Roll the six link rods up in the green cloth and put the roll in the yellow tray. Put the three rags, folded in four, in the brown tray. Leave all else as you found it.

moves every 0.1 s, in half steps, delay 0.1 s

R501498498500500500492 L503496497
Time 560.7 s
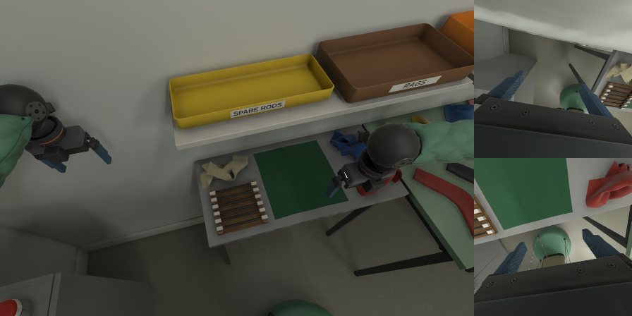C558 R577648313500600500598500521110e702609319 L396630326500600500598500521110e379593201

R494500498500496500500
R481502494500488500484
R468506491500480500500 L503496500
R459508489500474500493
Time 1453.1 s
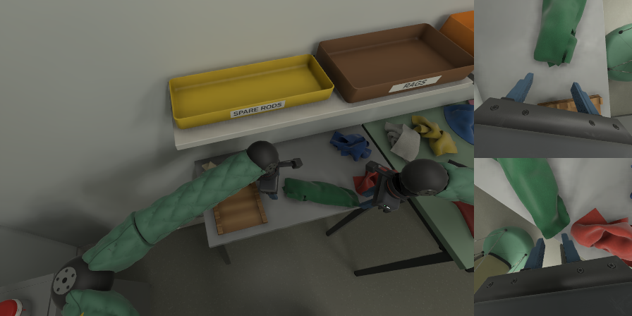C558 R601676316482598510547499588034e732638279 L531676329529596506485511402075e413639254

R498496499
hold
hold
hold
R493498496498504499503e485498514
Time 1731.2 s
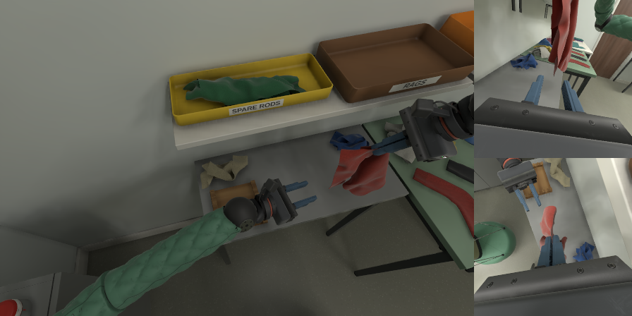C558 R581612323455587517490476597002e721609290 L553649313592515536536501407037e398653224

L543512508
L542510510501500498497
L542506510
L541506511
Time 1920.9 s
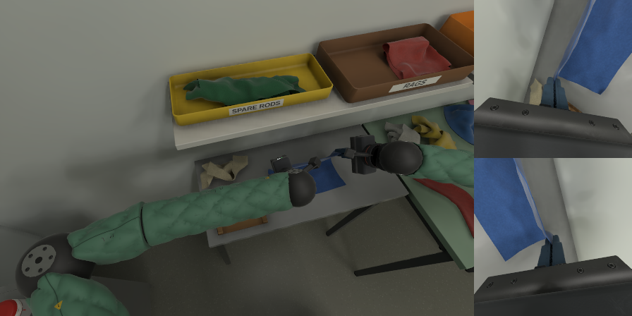C558 R585664354470576558488437577002e723625288 L532664338494576564533562429002e417611259

R510522477497496497500 L509522471496498502500
R508524475497496497500 L509524471496498502500
R508526475497498497500 L509526471496498502500e508512509
R508524475497498495500 L508526472496498502500
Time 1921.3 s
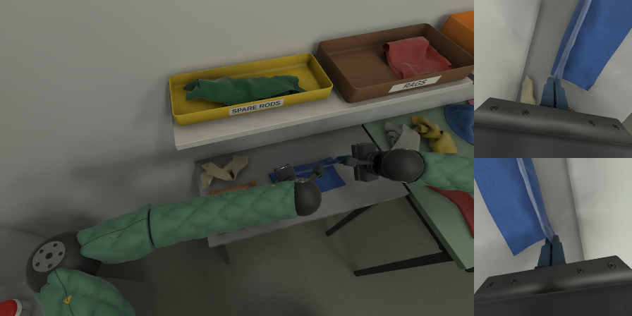C558 R587669349470578555485439578002e725627285 L534669332493578562533561427002e419613261

R508524475497498495500 L508526472496500502500
R508524475497498495500e501500498 L509526471494500500500
R509530474497498495500 L509528471494500500500
R509528474497498495500 L508528472493500502500
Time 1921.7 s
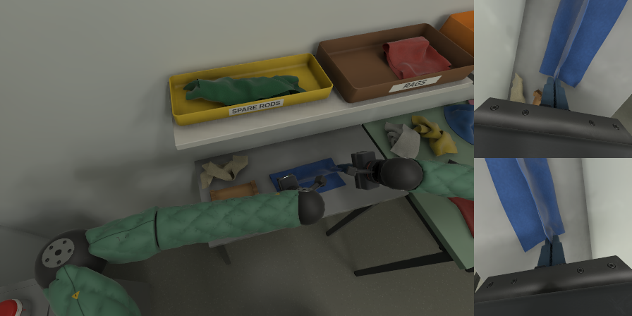C558 R590675344473580553482442579002e727627284 L536675327492580559532558425002e420616262

R507526477497498495500 L507526477
R504522483497498495500 L506522481496500502500
R502518489 L503520487497500500500
R501516490496500499500 L499516492496500499500
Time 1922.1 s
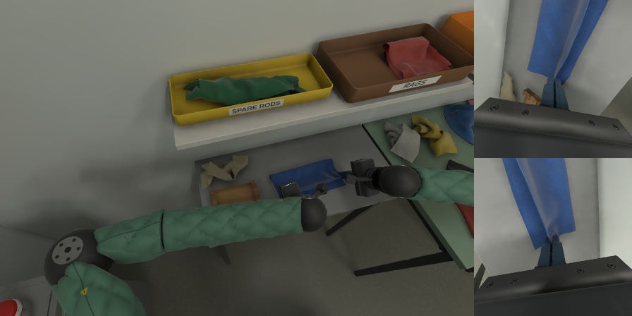C558 R591681341474582551479444580002e727629283 L538681323491582556532556423002e421619263

R501512493 L500512494
R500506494 L498506496
R500502497
L500498497
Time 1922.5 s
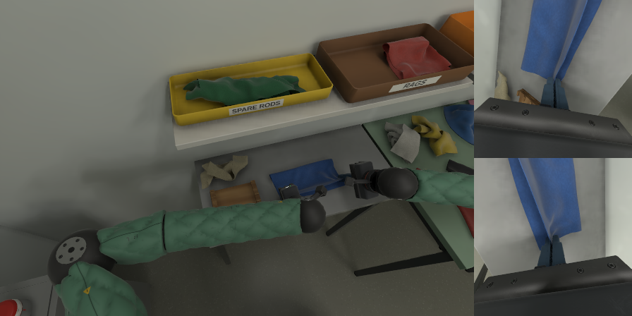C558 R591683340474583550479445581002e727630283 L538683322491583555532555423002e421620263

L500498497
hold
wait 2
R497496500500500500510 L499496502500500500510
R497494503 L497496503
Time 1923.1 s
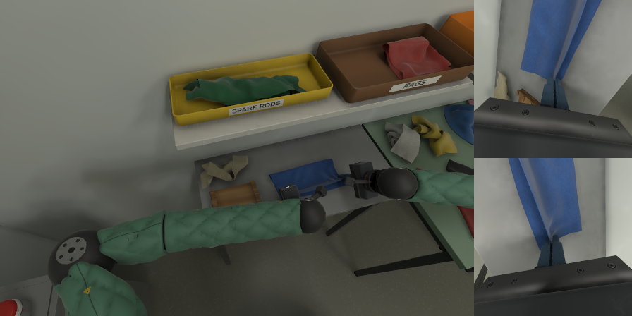C558 R591683340474583550479445581002e727630283 L538683323491583555532555422011e421620263

R497494503 L497494503
R499492502 L497492500
R500490497 L498490496
R501486493501500498503 L499486492500500500503
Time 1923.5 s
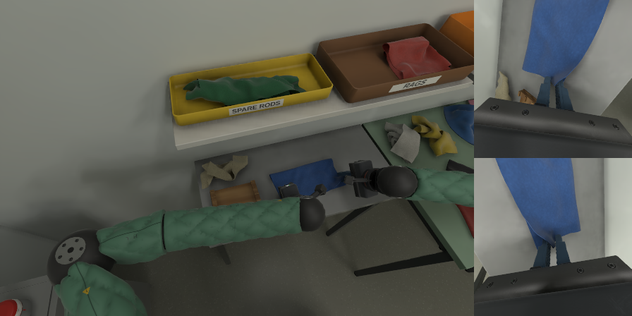C558 R591682341474583549479445581012e727630283 L537682323491583555532555422012e421620263

R502482489 L501482490
R503480487 L500480487e502492501
R505480488 L500482487e502492501
R504482490 L500482487500500500503e502492501
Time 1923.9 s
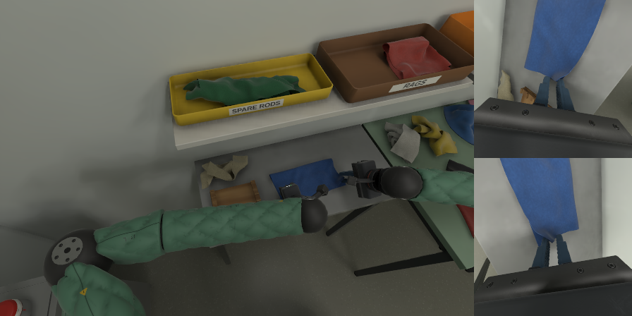C558 R592679339475583550479445581015e728628283 L538679321491583555532555422015e421618263

R502484494499498502500 L501486493498498499500e503498503
R503484497497498503503 L501488498500496497500e505498504
R506484500496500502500 L502490501498492496500e506506505
R507484498495500503504 L504490501497490495504e508510507
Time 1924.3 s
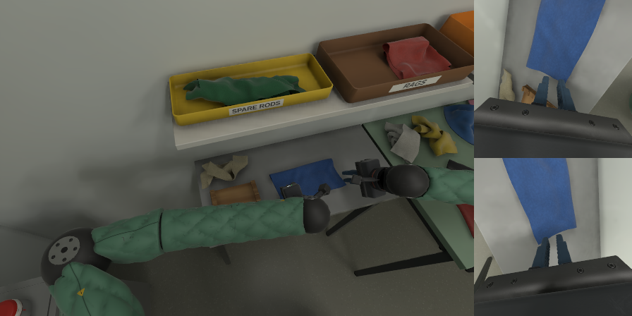C558 R593676338473583548479446582018e729627281 L538677321491584554535553423018e421617263

R507482498495498506500 L506490502497486492500e509510508
R510484498493498508500 L509490502497484492500e514510512
R511484499491498508500 L510490504496480489500e514514512
R511484499491498508500 L510490506496478489504e515512513
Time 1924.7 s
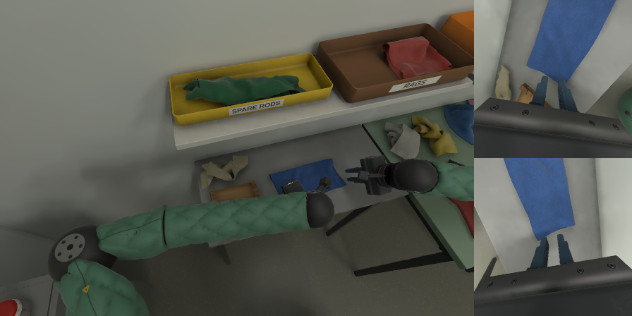C558 R595673338469585543481450584019e733625278 L540675322490586550547549426022e423618265

R511484499489498509503 L510490506495474488500
R510484498488498511500 L513492506493472486500
R513484498488496511500 L515492507493472483500
R513484498488496511500 L513492509493470483504
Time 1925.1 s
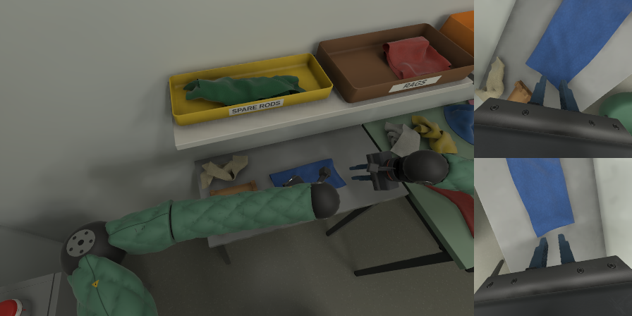C558 R598671339462585536483455588022e736624274 L543674324490589545565540435026e427621268

R513484498487498512500 L515492507495470485500
R514484499487498512500 L516492509495468485500
R514484499485496514503 L518492507493468483500
R513484498485496514500 L516494509492468482504e522518514
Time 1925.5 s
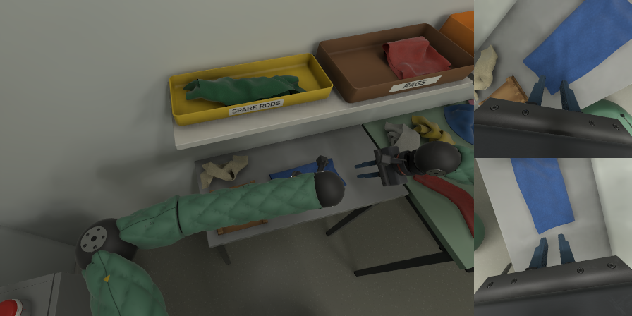C558 R601668339454585527484463591022e740623269 L546673326491592538582529450030e431625270

R513484498485498514500 L516494509492468482500
R513486498487498512500 L516492509493468483500
R511486499487496512500 L516492509493470483500
R511486499488496511500 L516494509495470485504
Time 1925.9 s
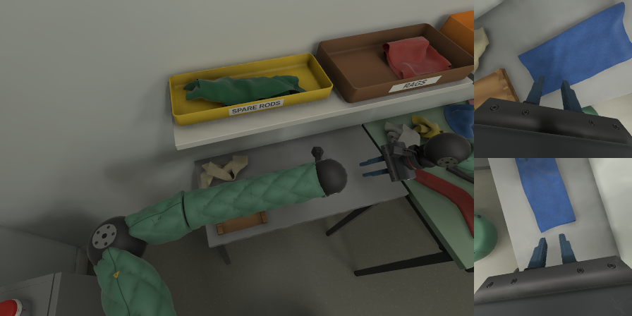C558 R603666339447582518486470594025e742623266 L550672328494595532593517467034e433627272

R513486498488496511500 L515494507493470486500
R513488498488498511503 L515492507493472486500
R510488498488498511500 L513494506493476486500
R507486498491498511504 L513496506495478488504
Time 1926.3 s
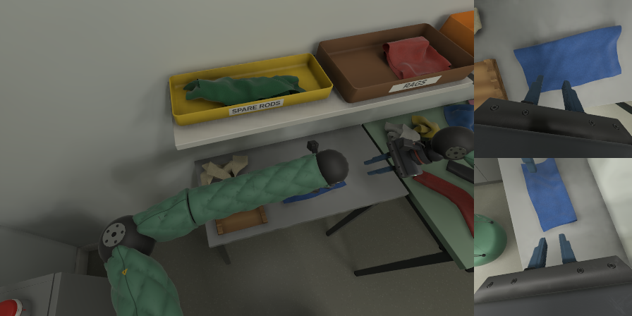C558 R606664339440579510486477596028e744623263 L553671330497597526599506486038e436631274

R507488498492498509500 L510496506496480489500
R507490498492498506500e499500502 L510494504498482490500
R505492497493498505500e496500505 L507494501498486493500
R504492498496498505500e496502505 L504494501498488493500
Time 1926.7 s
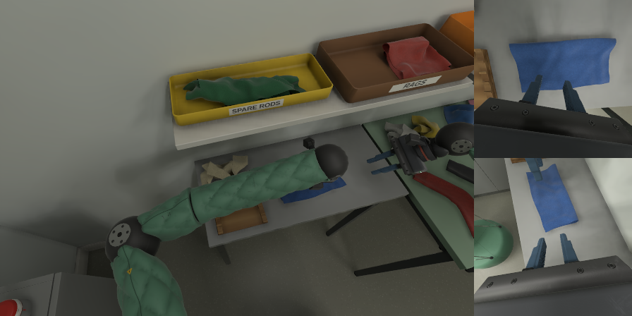C558 R608662339435576504485483597029e745622262 L556671331501597523600498501042e438634274

Re495506506 L503498500
L500496500498498499503
L500496497500500500500
hold
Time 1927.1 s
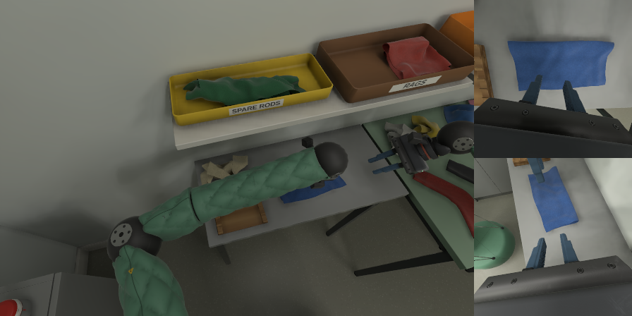C558 R608662339434575503485483597029e745622261 L556671332503598522600496504045e439635274

L498498499
hold
R500496497
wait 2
L503502503497496500500
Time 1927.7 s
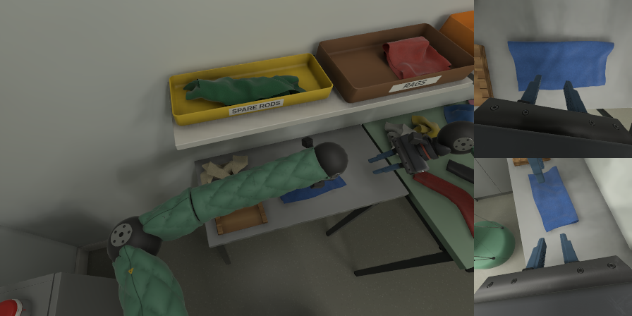C558 R609662339434575503485483597029e746622261 L556671332503598522600496504045e438635274

L508510507494492500500
L509516511492488501500
L509518513489486501500
L511518515487484500500
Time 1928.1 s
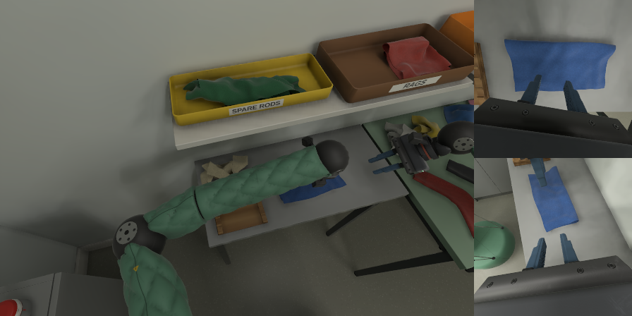C558 R609662339434575503485483597029e746622261 L558673334501598517599497511045e443637277

L514520515487484500500
L512522513489486501500
L512520513489488501500
L509518511490490499500
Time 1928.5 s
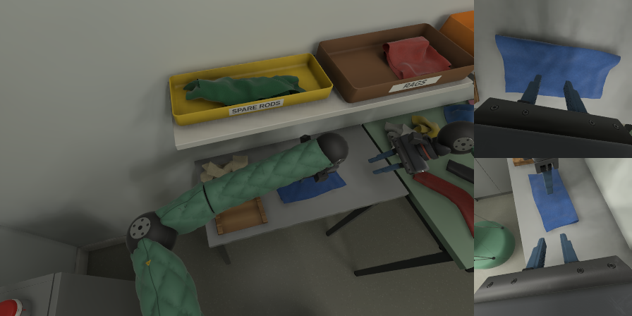C558 R609662339434575503485483597029e746622261 L561678337499600508598499522045e449640279

L505516507493492499500
R497496497 L503514503496494499500
L502512501e507506504
L500512500498498499500
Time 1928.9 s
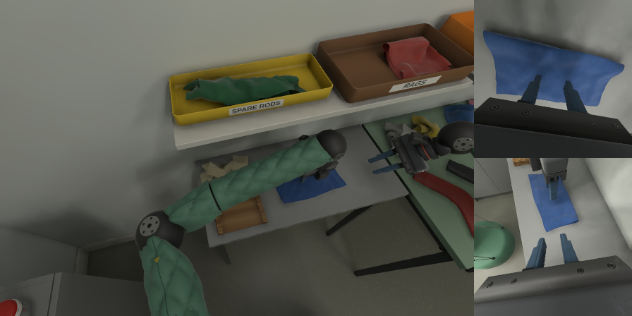C558 R608662339434575503485483597029e745622261 L562682339499600503596500527045e450642280

L500512500496498499500
L500510500
L498510499
L498508499
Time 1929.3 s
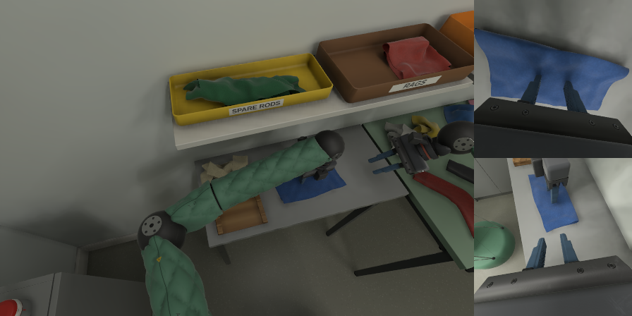C558 R608662339434575503485483597029e745623261 L562685339500600501596500528045e451643280

L498504499498500499500
L500500497498500499497
hold
hold
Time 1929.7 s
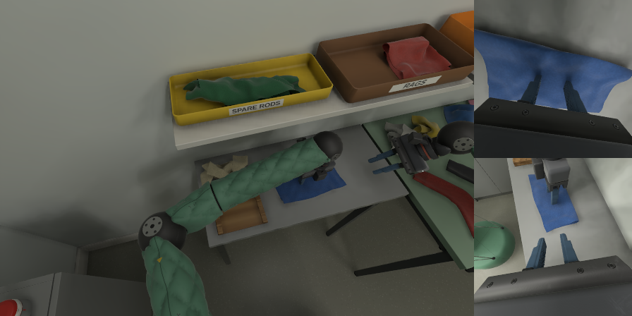C558 R608662339434575503485483597029e745623261 L562686339500600500596500528042e451644280

L498498499
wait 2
L498498499500500500496
hold
L500498497500500500495
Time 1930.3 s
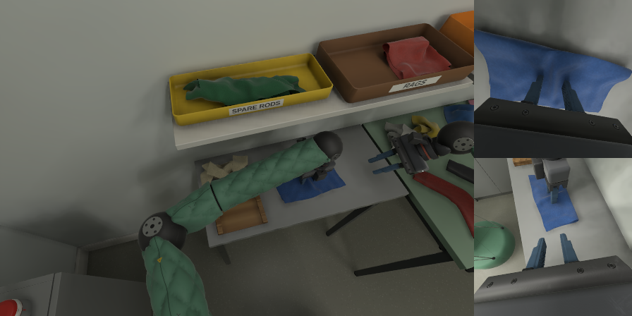C558 R608662339434575503485483597029e745623261 L562686339500600500596500528038e451644280

hold
L500498497500500500494
hold
L498498499501500498496
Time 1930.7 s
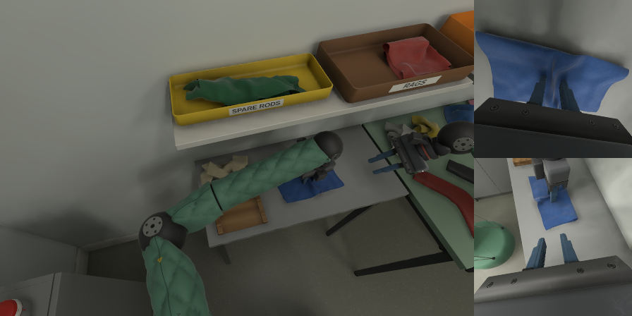C558 R608662339434575503485483597029e745623261 L562686339500600500596500528027e451644280

hold
hold
hold
L498498499500500500494
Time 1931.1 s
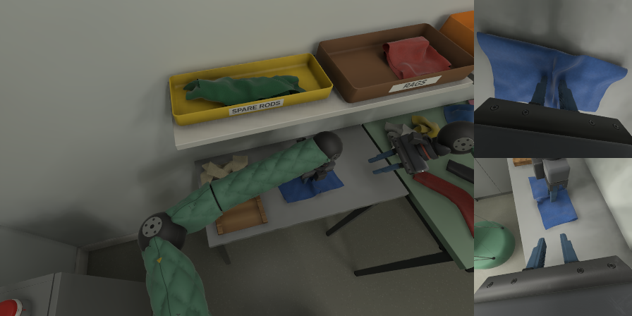C558 R608662339434575503485483597029e745623261 L562686339501600500596499528023e451644280

hold
hold
hold
L500498497502500501495
hold
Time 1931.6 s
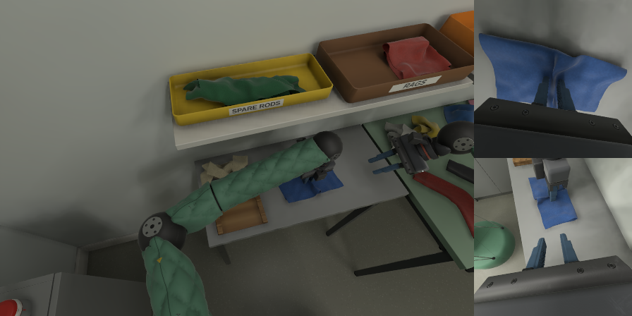C558 R608662339434575503485483597029e745623261 L562686339501600500596499528012e451644280

L500498497500500500500
L498498499
L498498499500500500497
L498498499500500500505
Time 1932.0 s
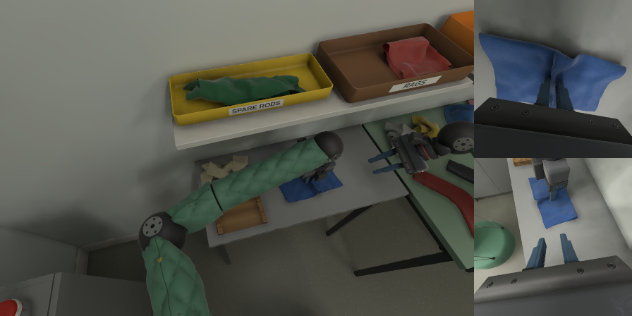C558 R608662339434575503485483597029e745623261 L562686339500600500596500528012e451644280

L498498499500500500490
hold
L500500497500500500504
hold
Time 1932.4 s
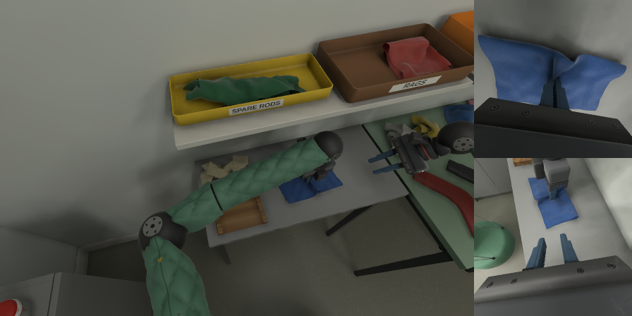C558 R608662339434575503485483597029e745623261 L562686339500600500596500528003e451644280

L500500497500500500495
hold
hold
hold
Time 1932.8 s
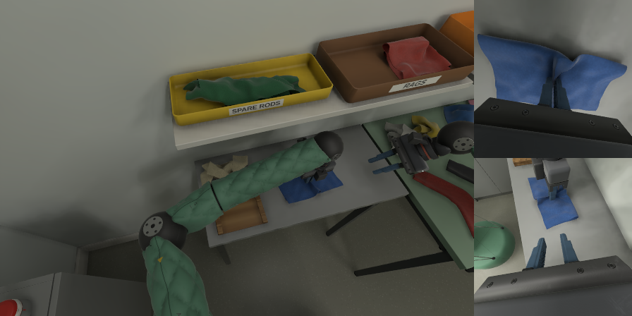C558 R608662339434575503485483597029e745623261 L562686339500600500596500528003e451644280

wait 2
R501496496 L497488497503500500500
R502494494500502500500 L498476496
R504492490 L500464494504500501500
R504490490500502500500 L500458494504500501500
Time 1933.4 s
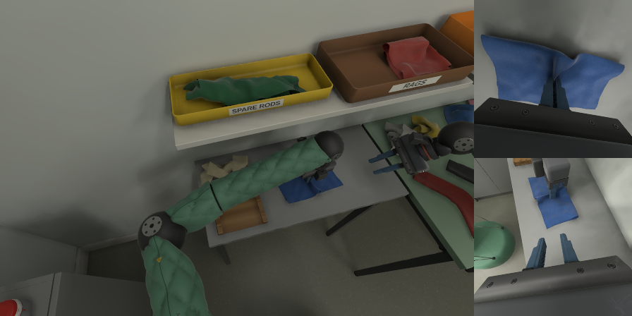C558 R609661338434575503486483598029e746623260 L562684339500600501596500528003e451642280

R504490490 L500458494504500501500
R504490490500502500500 L500460494506498500500
R505490488 L499464492507498501500
R506490487499502502500 L499468489510500501500
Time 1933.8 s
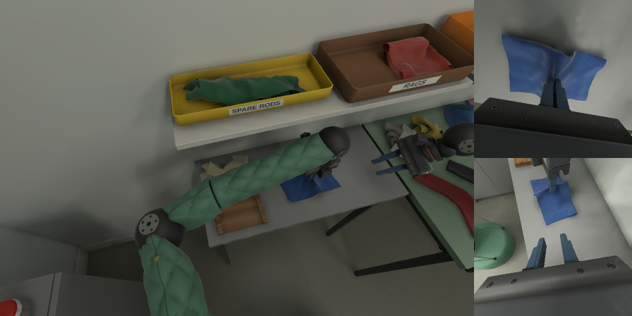C558 R610660337434575504487483598029e747622258 L562676338499600505596499528003e450638281

R508490488 L502470486510500501500
R508490488500502500500 L503472484511500499500e493486499
R506488487500502500500 L504470480510500498500
R507488485502502501500 L503470479510500498500
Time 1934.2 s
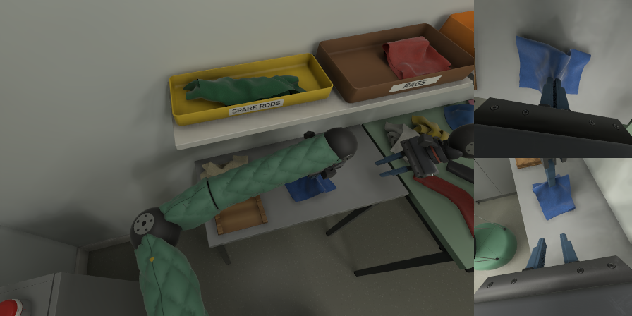C558 R612659335434575505489484598029e749621255 L563670336499599513596497528003e448635280

R507488485502502501500 L505468476508500497500
R507490485499504502500 L505468473507500495500
R506490487 L506466471507500495500
R507490485500502500500 L506464468505502494500
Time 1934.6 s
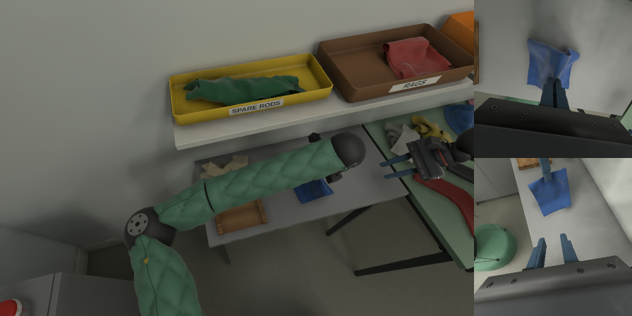C558 R614657332433574506491484598029e751620252 L564664331502598519596493528003e446633280

R507488485500502500500 L508462470507502492500
R507488485 L509460468505500491500
R506488487500502500500 L508460472505500491500
R506490487502502501500 L508458478504502490500
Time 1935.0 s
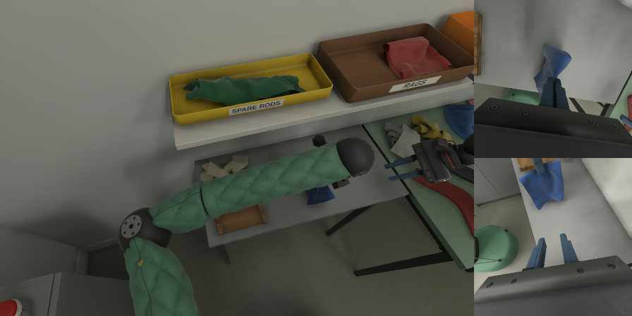C558 R615655330433574507492484598029e752619249 L566658325506597522596488527003e445632279

R508490488 L507456482502502489500
R508490488499502502500 L506452487502502486500
R505490488 L506448490502502483500e491496495
R505490488500502500500 L508446488500502482500
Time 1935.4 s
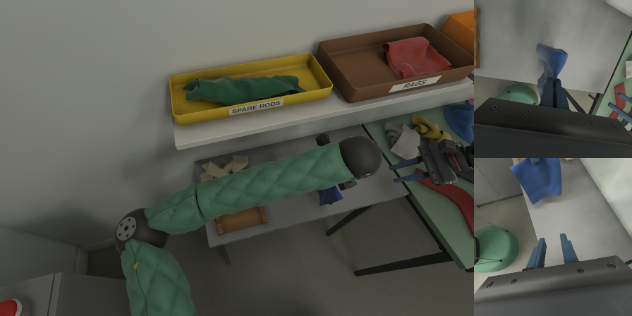C558 R617654327432573508494484599029e754618246 L568648322516596524594478525003e442631278

R505490488500502500500 L509444489500502482500
R506492490500502500500 L511444491499502480500
R505492491500502500500 L509446492499502480500
R504492493 L508454494499504483500
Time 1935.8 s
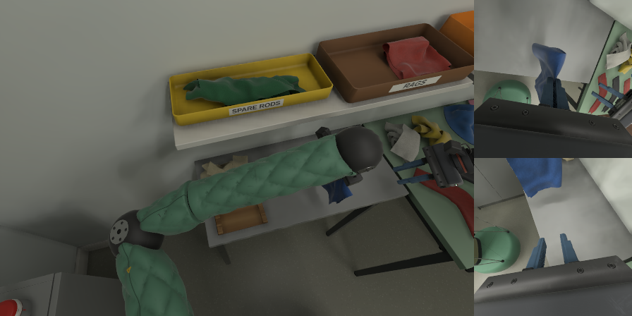C558 R618653326432573508495484599029e755617244 L570638320527593524591467524003e441630277

R501492493500502500500 L505460494500502484500
R500494494 L504470495501502490500
L501482496501500493500
L501492496
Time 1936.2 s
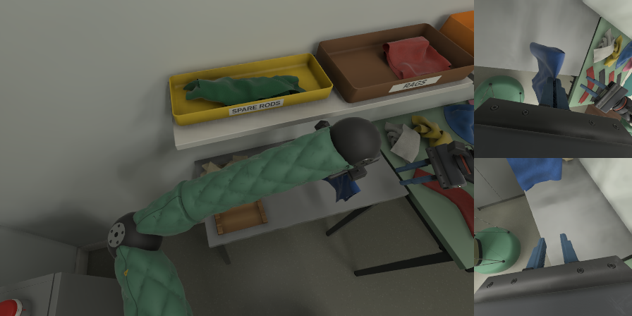C558 R619652325432573509496484599029e756617242 L571630320537590523588458522003e440631276

hold
hold
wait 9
R500496497 L498496499
R500490497e499490507 L498490499
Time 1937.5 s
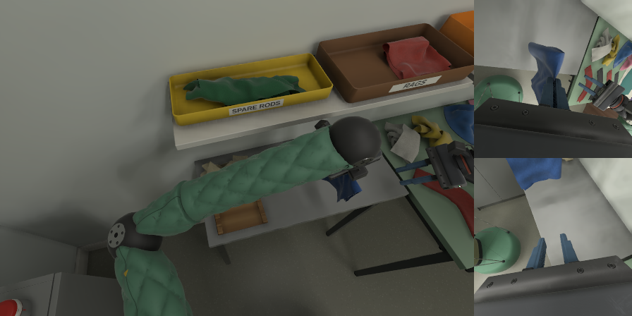C558 R619652325432573509496484599029e756617242 L571629319538590523587457523003e440631276

R500482497e498484506 L500482497e503486503
R497472497e496478507 L498474496e502478501
R498468496e496474507 L498466496e504474501
R497460497e496466507 L497460497e504468501
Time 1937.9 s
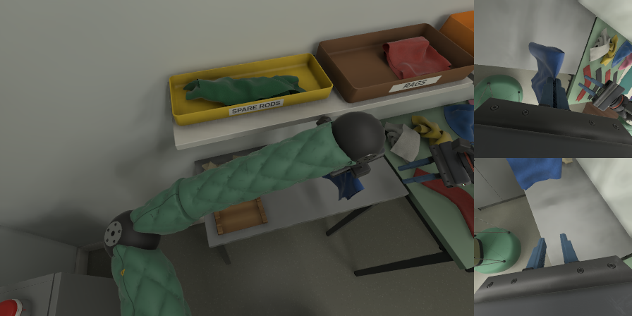C558 R619648325432573509496484599029e756614242 L571626319538590523587457523003e440628276

R498452499e496460507 L498450499e506460502
R498446499e496458507 L498446499e506456502
R498440499e496456507 L500440497e506452505
R498452496e496462507 L498454496e504462501
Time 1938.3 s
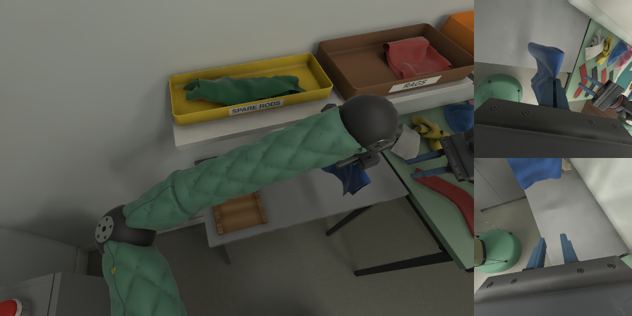C558 R619637325432573509496484599029e756603242 L571614319538590523587457523003e440616276

R498456496e496464507 L498458496e504466501
R498454499e496460507 L498452499e506462502
R498450499e496456507 L498448499e506458502
R498452496e496458507 L500452497e504458501
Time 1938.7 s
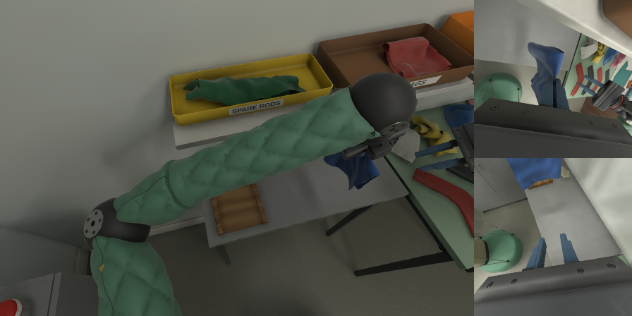C558 R619629325432573509496484599029e756596242 L571606320538590523587457523003e440610276

R498450496e496456507 L498452496e504458501
R498448499e496456507 L498450496e504458501
R498450499e496456507 L497450497e506458502
R497452497e496458507 L498450499e506458502
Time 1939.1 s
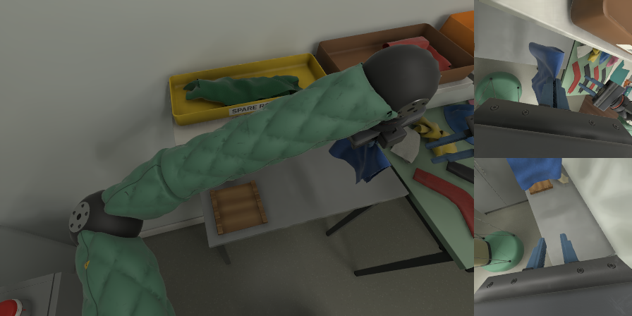C558 R619618325432573509496484599029e756584242 L571596319538590523587457523003e440598276

R497448497e496454507 L498448499e506456502
R498448496e496456507 L498448496e506456502
R500448497e496456507 L498448496e506458502
R500450497e496456507 L498448496e506458502
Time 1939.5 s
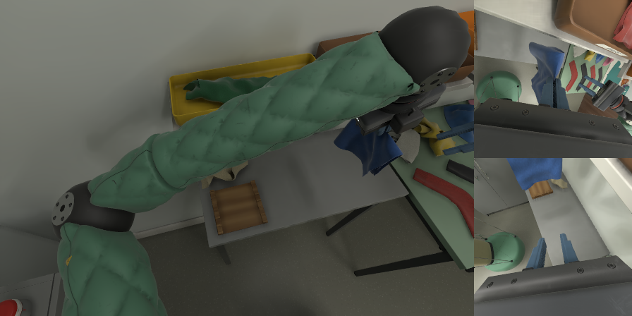C558 R619608325432573509496484599029e756574242 L571585319538590523587457523003e440588276

R498448499e496456510 L500450497e506458502
R497448497e496456510 L498450499e506456502
R497448497e496456510 L497448497e506456502
R497450497e495456509 L497450497e504458501
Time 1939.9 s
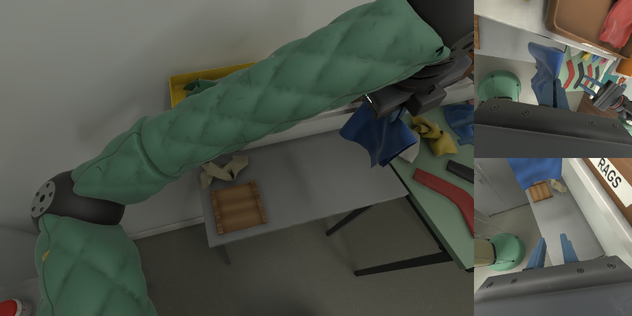C558 R619599325432573509496484599029e756566242 L572577320538590523587457523003e440580276

R498450496e496456507 L498450496e506458502
R498450496e496456507 L498450496e506458502
R500448497e495456509 L498448496e506456502
R498450499e496456510 L500450497e506458502
